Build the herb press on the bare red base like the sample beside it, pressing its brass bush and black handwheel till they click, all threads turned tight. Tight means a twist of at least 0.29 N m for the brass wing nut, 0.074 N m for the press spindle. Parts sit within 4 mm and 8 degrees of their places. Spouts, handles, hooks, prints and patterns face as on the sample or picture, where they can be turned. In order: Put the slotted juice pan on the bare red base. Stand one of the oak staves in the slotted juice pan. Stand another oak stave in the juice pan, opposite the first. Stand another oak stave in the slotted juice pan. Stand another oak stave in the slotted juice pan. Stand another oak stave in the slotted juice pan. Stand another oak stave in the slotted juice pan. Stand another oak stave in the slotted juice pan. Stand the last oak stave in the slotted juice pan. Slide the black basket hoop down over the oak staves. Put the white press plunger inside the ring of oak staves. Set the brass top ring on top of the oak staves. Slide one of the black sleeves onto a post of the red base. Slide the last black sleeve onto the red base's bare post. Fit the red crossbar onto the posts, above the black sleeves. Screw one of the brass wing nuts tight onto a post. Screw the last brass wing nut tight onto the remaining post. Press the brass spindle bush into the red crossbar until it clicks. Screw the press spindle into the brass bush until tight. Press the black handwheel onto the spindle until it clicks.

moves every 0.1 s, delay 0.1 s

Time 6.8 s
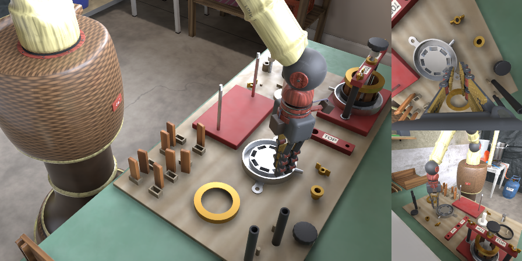C543 R552672398500600500535500406015e480533434

R507515502
R505510501
R501504501
R499500501
hold
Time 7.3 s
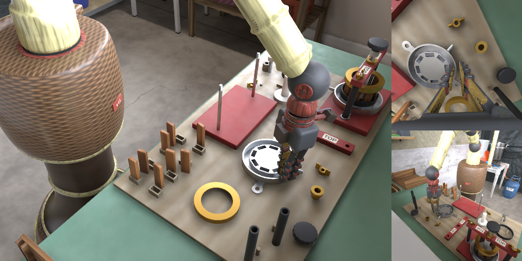C543 R555678398500600500535500406015e484539433

hold
hold
R499500500
R499502500
R499504501
R499504501
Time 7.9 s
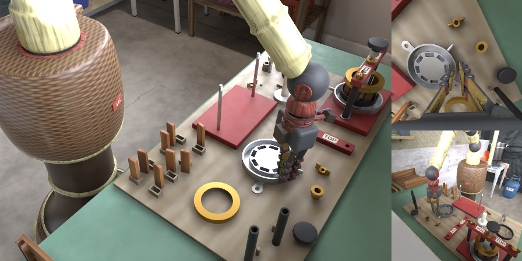C543 R555679398500600500535500406015e484539433

R499503501
R499503500
R499503500
R499503500
R499503501
